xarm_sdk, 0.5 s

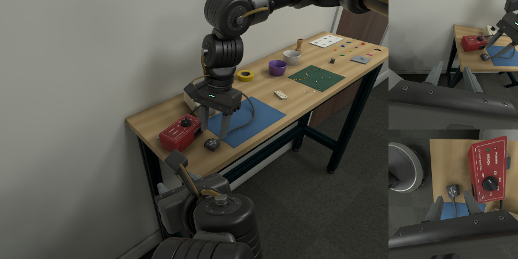R 425 -513 56, 8 13 -99, 86 -50 0, 49. L 481 -293 100, 46 -73 -51, -84 -53 0, 50. Camera 392 20 496, 12 -76 -63, -99 -12 -4
right.set_servo_cartesian([425.3, -513.3, 55.6, 179.9, -8.9, 59.9])
right.set_gripper_position(378)
left.set_servo_cartesian([481.2, -293.2, 99.5, -179.6, -59.5, -58.0])
left.set_gripper_position(383)

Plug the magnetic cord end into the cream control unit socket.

right.set_servo_cartesian([427.3, -512.0, 38.3, 180.1, -10.1, 59.9])
right.set_gripper_position(355)
left.set_servo_cartesian([481.0, -293.2, 99.6, -179.6, -59.6, -58.0])
